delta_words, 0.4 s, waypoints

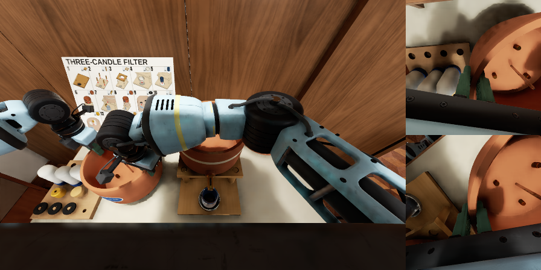R -180 431 192, 0 100 0, -95 -1 31, 11. L -389 427 270, 0 100 0, 95 0 -32, 12. Base. Head 0 51. Camera 556, 0 78 63, 100 0 0

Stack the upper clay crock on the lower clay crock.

R right 5 up 10 away 2 cw 1 close 11 L right 4 up 5 near 1 tipright 1 close 12 B499500500
